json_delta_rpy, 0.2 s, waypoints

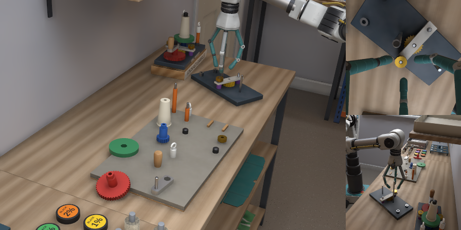R 489 -626 103, 0 0 -100, -84 54 -1, 46, tips 0 -29 200, 25 15 199, -25 15 200. Base. Camera 366 965 746, 16 -87 -47, -98 -21 6

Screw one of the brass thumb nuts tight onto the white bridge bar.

{"arm": {"position": {"x": 30.4, "y": 24.4, "z": 0.4}, "rotation": {"roll": 0.1, "pitch": 0.0, "yaw": 3.0}, "thumb": {"thumb_x": 0.0, "thumb_y": 0.1, "thumb_z": 0.0}, "index": {"index_x": 0.6, "index_y": 0.2, "index_z": 0.0}, "middle": {"middle_x": 0.0, "middle_y": -0.1, "middle_z": 0.1}}, "base": {"forward": 0.0, "left": 0.0, "turn_left": -1.8}}
